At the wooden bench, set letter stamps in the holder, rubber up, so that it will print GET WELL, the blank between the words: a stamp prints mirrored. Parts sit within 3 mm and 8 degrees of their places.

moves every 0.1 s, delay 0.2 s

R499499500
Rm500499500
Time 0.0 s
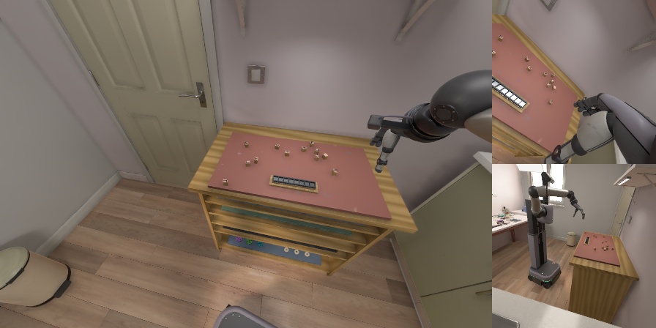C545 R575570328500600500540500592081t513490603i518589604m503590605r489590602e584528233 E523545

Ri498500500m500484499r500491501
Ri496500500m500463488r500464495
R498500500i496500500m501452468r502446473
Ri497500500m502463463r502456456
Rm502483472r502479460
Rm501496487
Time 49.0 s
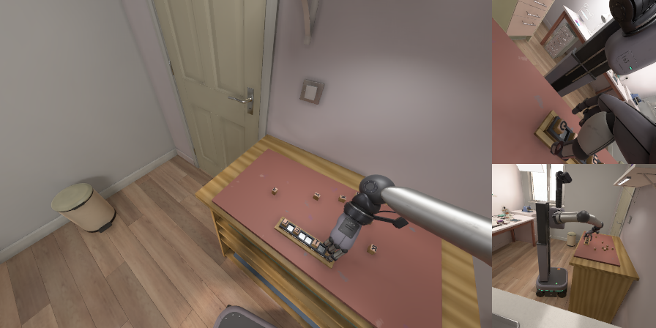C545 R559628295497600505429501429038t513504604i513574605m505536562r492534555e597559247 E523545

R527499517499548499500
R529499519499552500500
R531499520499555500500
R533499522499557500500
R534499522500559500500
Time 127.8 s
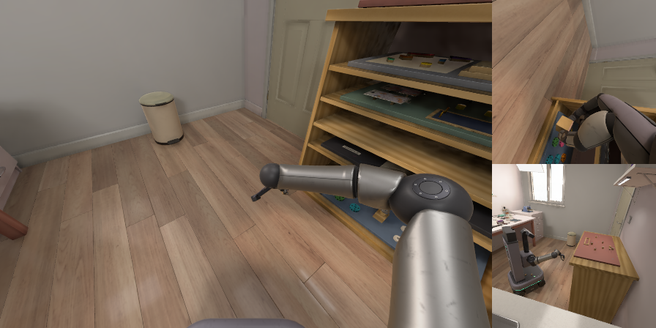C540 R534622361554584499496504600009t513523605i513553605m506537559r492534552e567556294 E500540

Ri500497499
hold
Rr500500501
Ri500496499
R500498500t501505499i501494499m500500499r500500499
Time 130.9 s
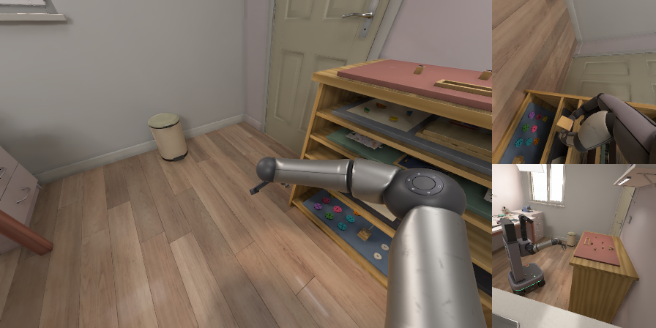C540 R535618363557582500500500600009t512524604i513553605m505537559r492534552e565555294 E500540

R500474500t501503500i500498500e500474500
R500474500m500500501e500474500
R499473500r500500501e500474500
R499472499t500502499e500474500
R499473499m500500501e500474500
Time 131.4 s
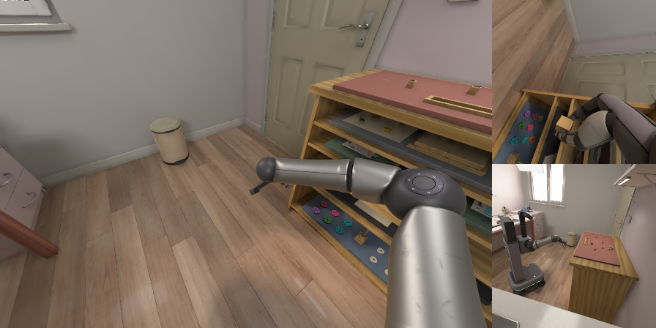C540 R535618363557582500500500600009t513524605i513553606m505537559r492534552e565555294 E500540

R499473499t500501499e500474500
R499473500i500498499e500474500
R499474500e500474500
R500476500t500502500r500500501e500475501
R500480499e500477502
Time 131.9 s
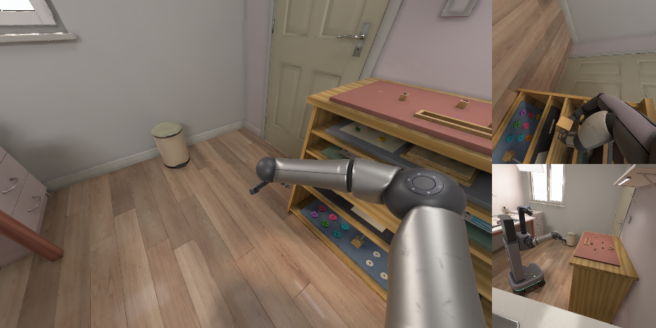C540 R535618363557582500500500600009t513523604i513553606m505537560r492534553e565555294 E500540

R500485499t500503500e500482501
R499490499
Rt500502500
hold
hold
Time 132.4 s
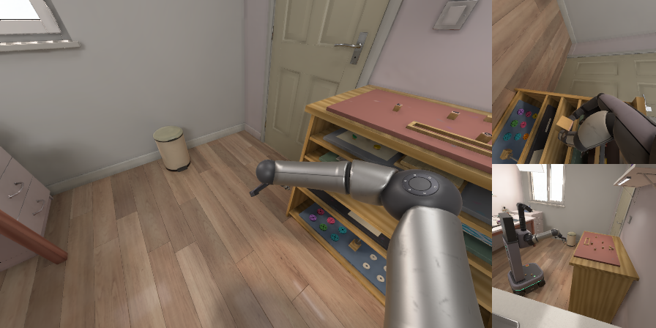C540 R535620363557582500500500600009t513523605i513553605m505537560r492534554e564555295 E500540

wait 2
R500498500m500500501
R500495500e500497500
R500491499e500492500
R499486499e500487500
R499482499e500483501
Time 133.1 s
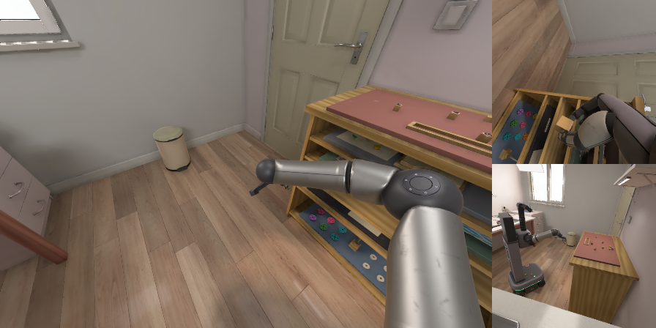C540 R535619363557582500500500600010t513523605i513553605m505537561r492534554e564555295 E500540

R499478499e500478501
R499473500e500474500
R499468500e500471499
R499465500e500470498
R499469499e500472499
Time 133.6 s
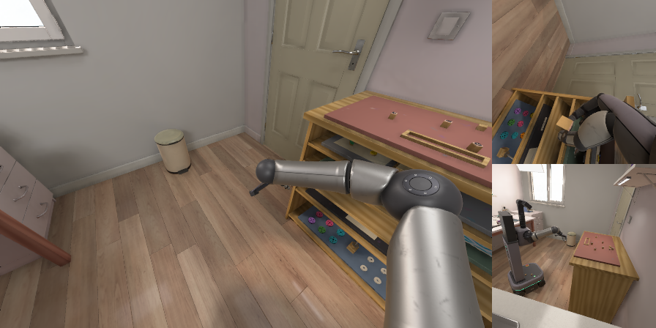C540 R535619363557582500500500600010t513523605i513553605m505537561r492534554e564556295 E500540

R500471499e500473499
R500474499e500475500
R500475499e500475500
R499474499e500475500
R499474499e500475500
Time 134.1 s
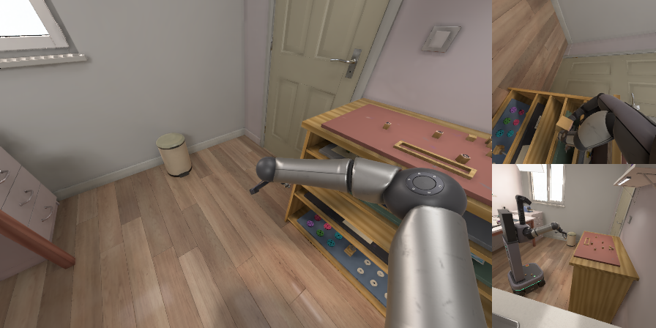C540 R535617363557582500500500600010t513523605i513553605m505537561r492534554e564555294 E500540

R499474499e500475501
R499473499e500474501
R499472500e500473501
R499471500e499471500
R499472500e499472500
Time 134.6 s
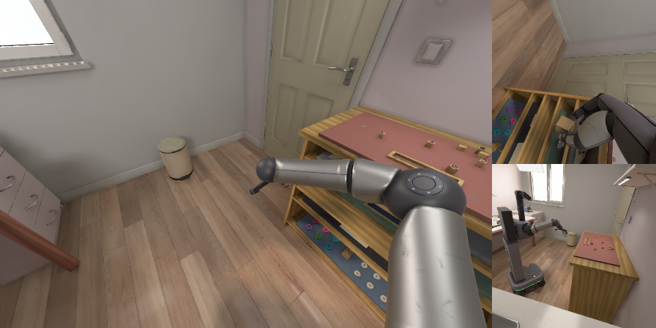C540 R535618363557582500500500600010t513523605i513553605m505537561r492534554e565555294 E500540

R499473499e500473500
R499472499e500473500
R499472499e500473500
R499472499e500473500
R499471499e500473500
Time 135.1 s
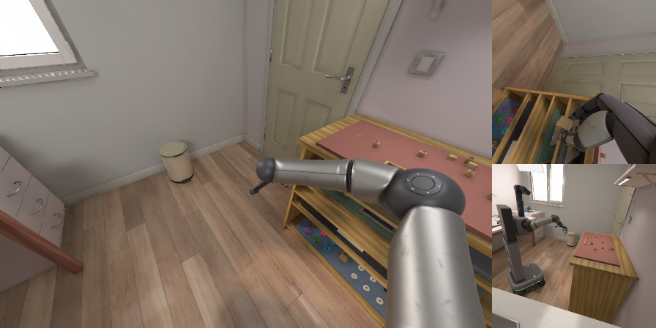C540 R535618363557582500500500600010t513523605i513553605m505537561r492534554e564555294 E500540

R499473499e500474500
R500473499e500474500
R500473499e500474500
R499473499e500474500
R499473499e500474500
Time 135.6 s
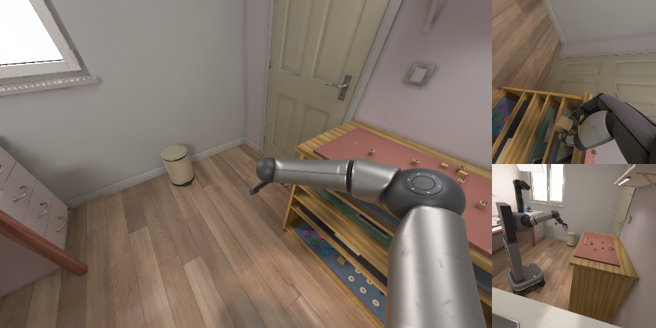C540 R535618363557582500500500600010t513523605i513553605m505537561r492534554e564555294 E500540

R499474500e500475501
R499472500e500473500
R499472499e500473500
R499472499e500473500
R499474499e500474500
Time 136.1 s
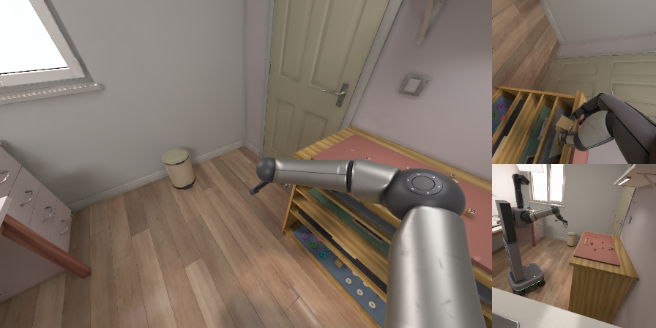C540 R535618363557582500500500600010t513523605i513553605m505537561r492534554e564556294 E500540

R499477499e500476501
R499482499e499479502
R499487499e500485501
R499492499
hold
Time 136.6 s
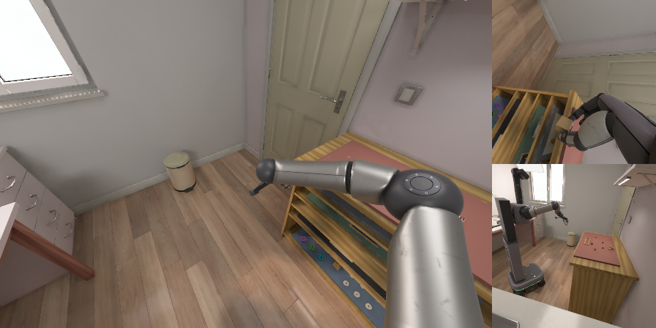C540 R535619363557582500500500600010t513523605i513553605m505537561r492534554e564556294 E500540

hold
hold
hold
hold
B502501497
B508504490
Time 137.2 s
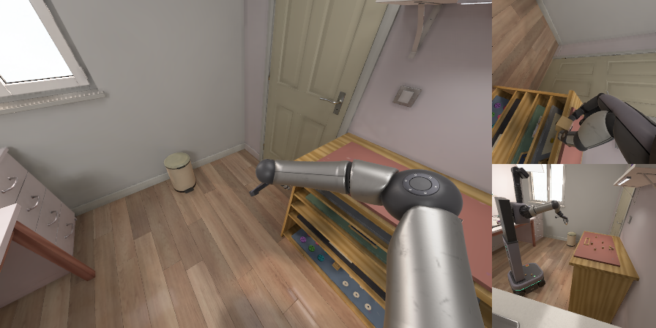C540 R535619363557582500500500600010t513523605i513553605m505537561r492534554e564555295 E500540

B516507481
B524510472
B532512464
B539515456
B544517449
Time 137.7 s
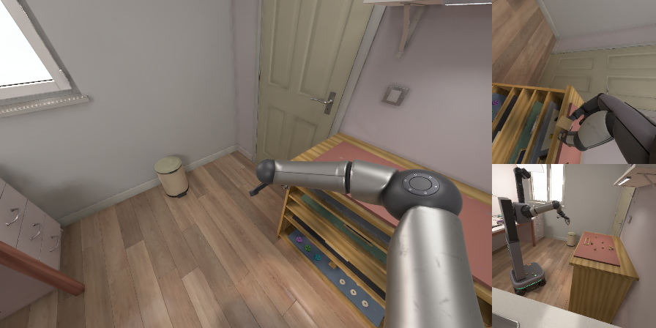C540 R535619363557582500500500600010t513523605i513553605m505537561r492534554e564555294 E500540

B549519443
B554521437
B559522432
B562522429
B564523427
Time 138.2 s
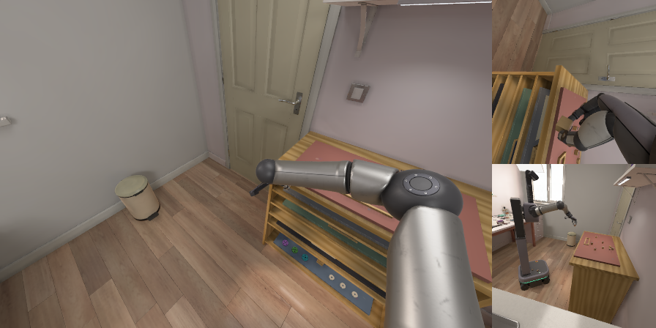C540 R535619363557582500500500600010t513523605i513553605m505537561r492534554e564555294 E500540

B565523425
R500499500 B565523424
B564523425
B563523428
B561522431
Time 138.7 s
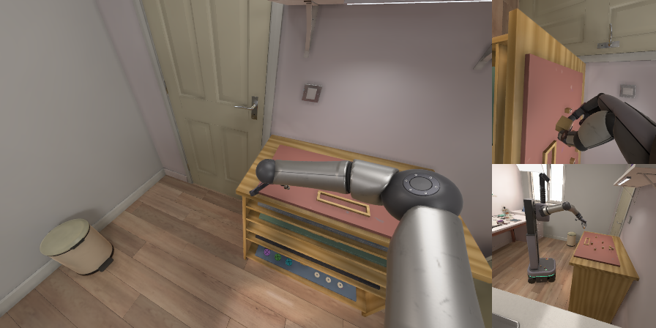C540 R535619363558582500500500600009t513523605i513553605m505537561r492534554e564555293 E500540

B557521435
B552520439
B547518445
B541516452
B534514460
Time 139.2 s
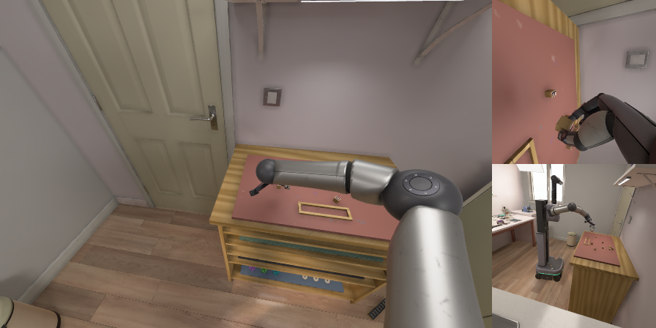C540 R535619363558582500500500600009t513523605i513553605m505537561r492534554e564555293 E500540

B527511467
B521508476
B513506485
B505503493
hold
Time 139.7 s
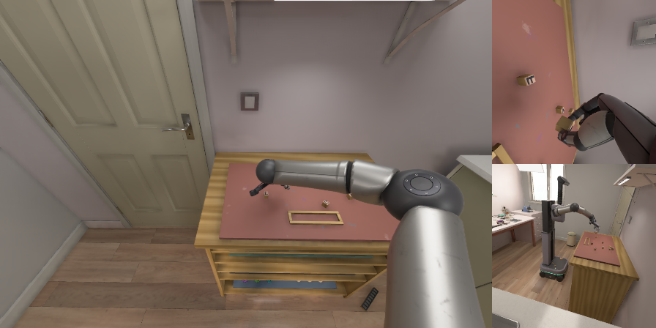C540 R535619363557582500500500600009t513523605i513553605m505537561r492534554e565555294 E500540

hold
hold
hold
hold
hold
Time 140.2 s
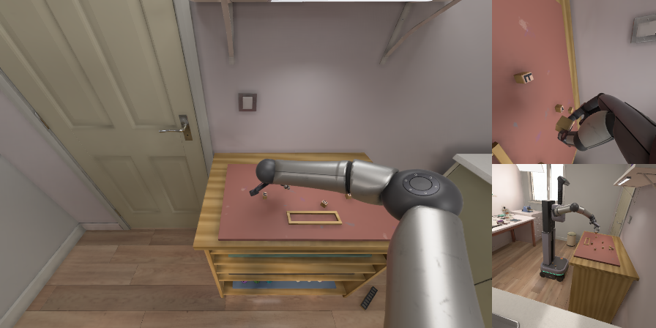C540 R535619363557582500500500600009t513523605i513553605m505537561r492534554e564555295 E500540

hold
R499502499
R498506498
R498512498
R497516497500499500500
R497520496
R497522496
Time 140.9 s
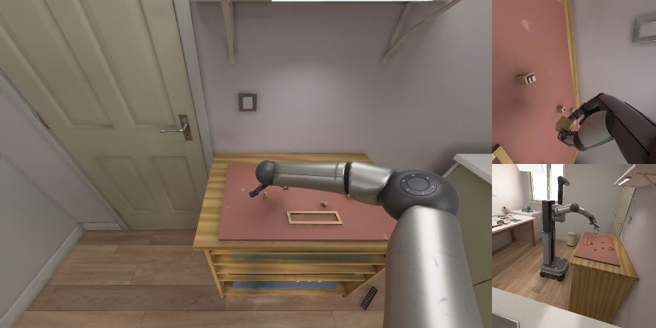C540 R535621363557582500500500600009t513523605i513553605m505537561r492534554e564556295 E500540

R497524496
R496523496500499500500
R496523496e498514505
R497520497
R497516497
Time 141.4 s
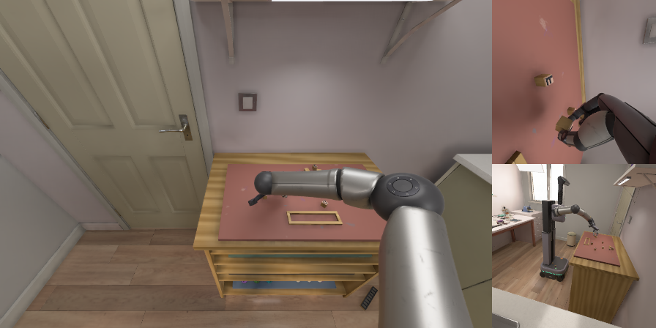C540 R534631362557582500499500600009t513523605i513553605m505537561r492534554e563559297 E500540

R498512498
R498509498
R499508499
R498505499
R497503499
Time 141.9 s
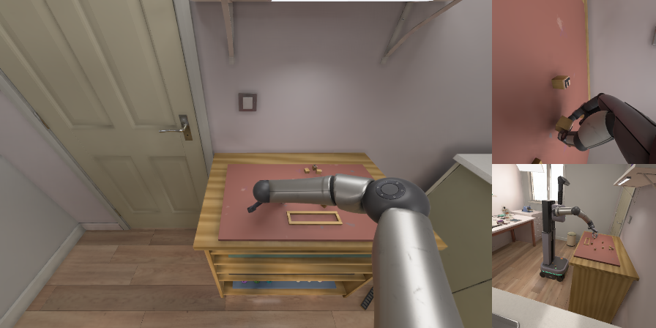C540 R533638361557582500499500600009t513523605i513553605m505537561r492534554e562564298 E500540

R495501499
R495501499
hold
hold
hold
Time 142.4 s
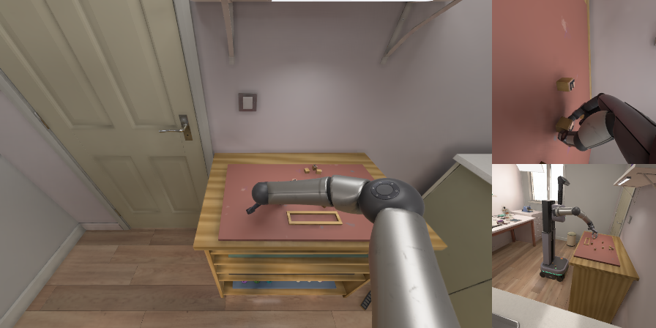C540 R532640361557582500499500600009t513523605i513553605m505537561r492534554e561564299 E500540

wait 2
R499500499
hold
R498500498
hold
R499499499
hold
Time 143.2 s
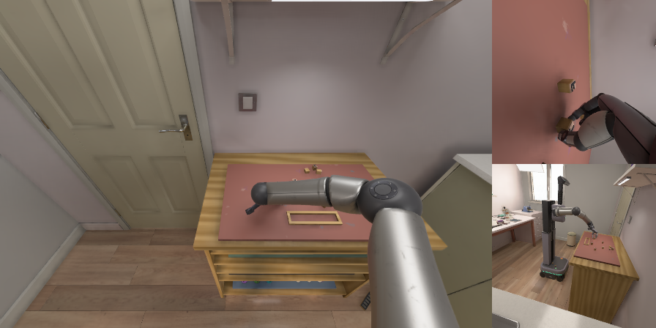C540 R531640361557582500499500600009t512523605i513553605m505537561r492534554e560565299 E500540

hold
Rt500501500i500499500
Rt500501500i500501500
Rt500498500i500502500
R499499499t500497500i500503500
R499495499t500495500i500504500
R499491499t500493500i500508500
R499485499500499501500t501486500i500515500r500500501
R500481499500499503500t501485500i500517500m500500501
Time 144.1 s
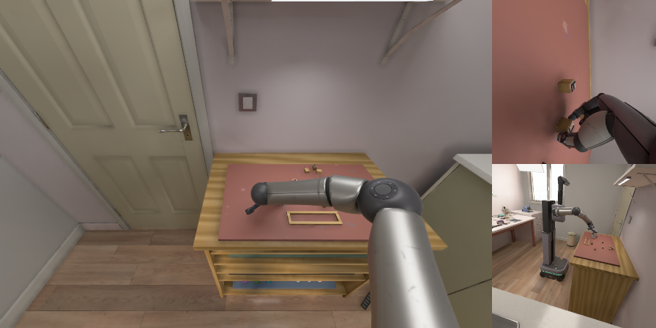C540 R531640361557582500499500600014t512520605i513556605m505537561r492534554e560564299 E500540

R500480499500500508500i500512500
R501481499500500513500t500494499
R502486500500500518500t500498499r500499500e528499486
R503491499500500522500e532504484
R504496499500500524500e534508482
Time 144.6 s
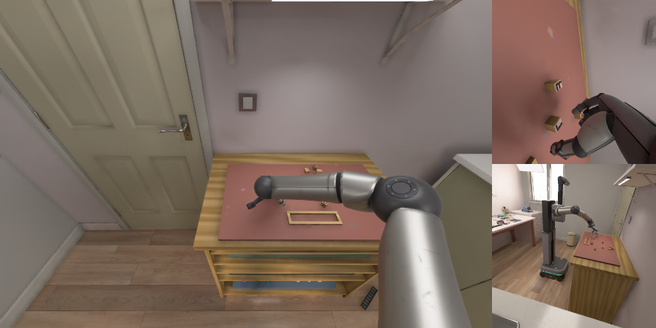C540 R532633361551586501498500600039t513504605i513574606m505537562r492534555e564560296 E500540

R504497499500500525500
R504498500499500524500
R503498500499500523500
R502499500500500519500
R502499499500500514500
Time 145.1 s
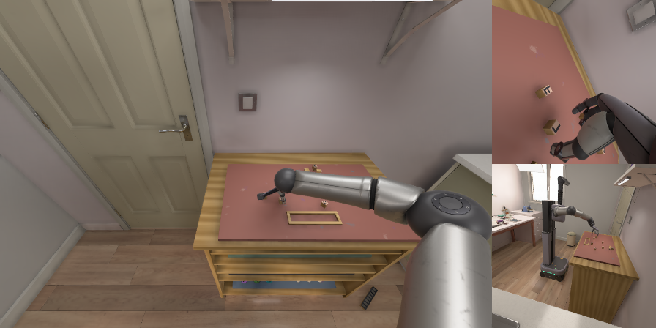C540 R532631361520598500498500600039t513504604i513574606m505537562r492533555e577563289 E500540

R501499499500500508500
hold
hold
hold
R499494499
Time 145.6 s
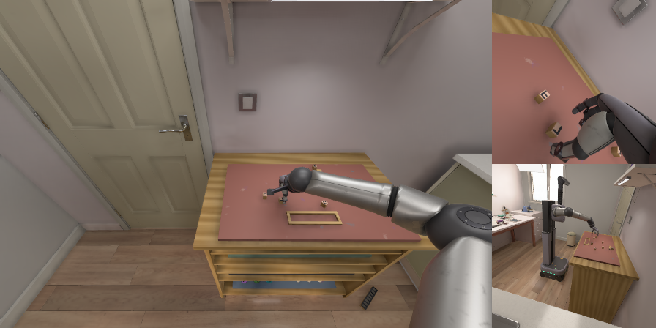C540 R532631361500600500498500600039t513504604i513574606m505537562r492533555e583565285 E500540

R499488499
R499481499
R499477499
R499477499
R499480499
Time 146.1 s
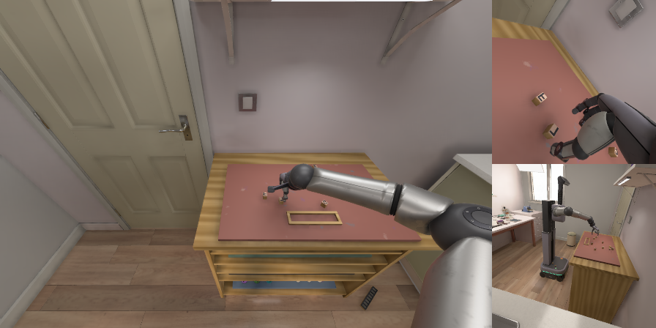C540 R533627361500600500498500600039t513504604i513574606m505537562r492533555e583564284 E500540

R499487499
hold
hold
hold
hold
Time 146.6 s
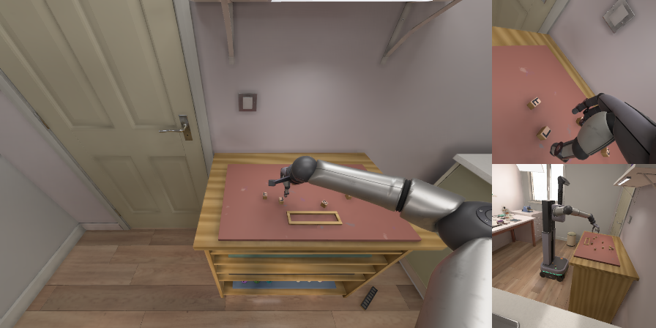C540 R533621361500600500498500600039t513504604i513574606m505537562r492533555e584561283 E500540

B497499500
B490496500
B479492500
B467488500
R500497496 B458485500
B451482500
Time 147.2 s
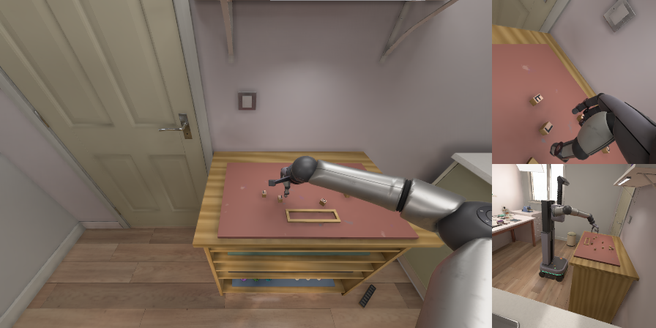C540 R533622360500600500498500600039t513504604i513574606m505537562r492533555e584561281 E500540

B445480500
B441479500
B440479500
B441479500
B443479500
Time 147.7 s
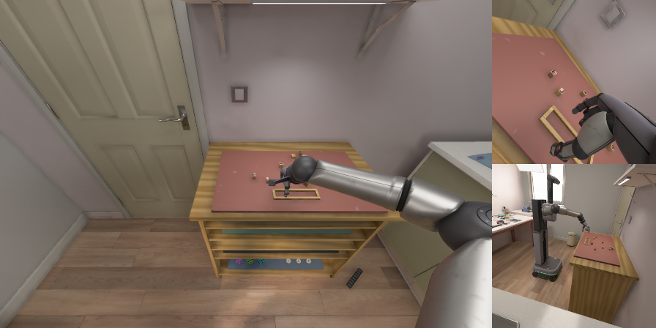C540 R533621361500600500498500600039t513504604i513574606m505537562r492533555e584561283 E500540

B448481500
B456484500
B464487499
B474490499
B485494500
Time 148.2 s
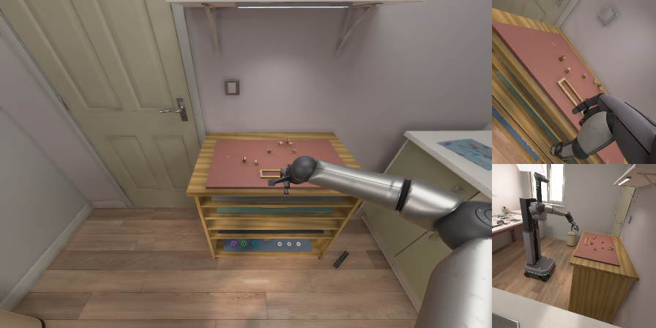C540 R532621361500600500498500600039t513504604i513574606m505537562r492533555e583561284 E500540

hold
hold
hold
hold
hold
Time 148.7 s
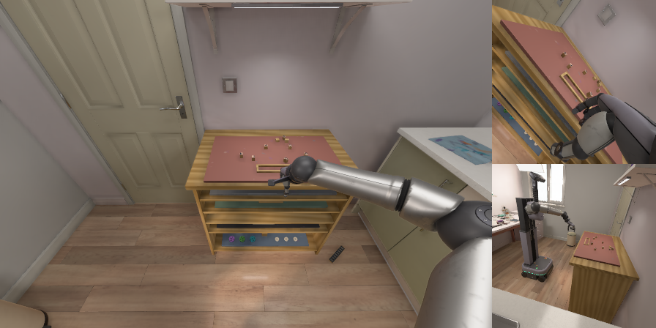C540 R532621361500600500498500600039t513504604i513574606m505537562r492533555e583561283 E500540

hold
hold
hold
hold
R499502499e500503500
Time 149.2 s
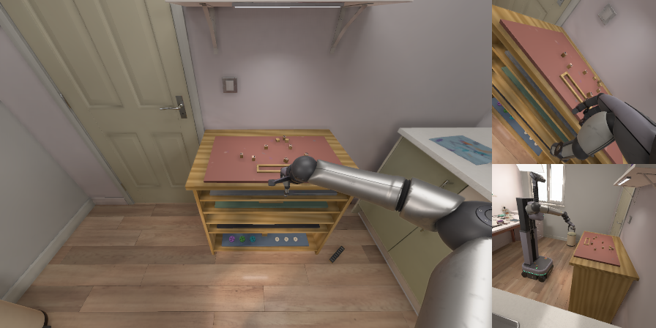C540 R532621361500600500498500600039t513504604i513574606m505537562r492533555e584561283 E500540

R499507499e500508500
R499514499e500515500
R499520499e500521500
R499525500e500525500
R499530500e500528501
